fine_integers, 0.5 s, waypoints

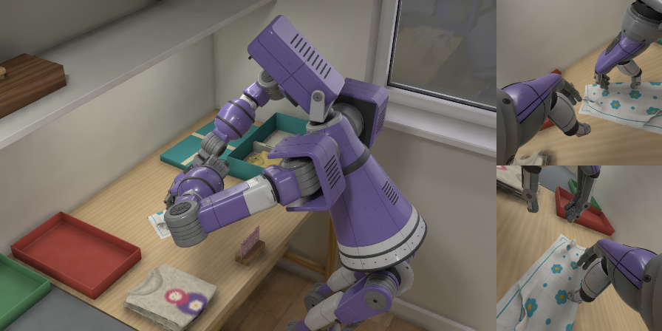R 537 37 42, 2 2 -100, 58 82 3, 56, tips 15 11 124, 21 82 125, 4 83 125, -13 83 122. L 474 140 108, 5 0 -100, -99 -11 -5, 52, tips 15 -13 124, 21 -80 125, 4 -81 125, -13 -81 121. Base. Camera -427 1374 1281, 40 -73 -55, -88 -48 0
53658,3689,4179,9504,29851,451,5621,1489,1129,12401,2121,8238,12500,376,8263,12514,-1269,8289,12163,47395,13963,10753,-23083,20758,-537,5208,1493,-1322,12432,2093,-8003,12541,426,-8056,12534,-1272,-8092,12143,0,0,0

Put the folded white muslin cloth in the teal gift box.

53862,3905,1404,9367,29877,483,5651,1498,1107,12400,2119,8256,12501,378,8270,12511,-1267,8307,12165,47385,13959,10756,-23082,20763,-544,5190,1505,-1297,12432,2091,-8022,12542,428,-8062,12530,-1271,-8109,12146,-1,-1,0
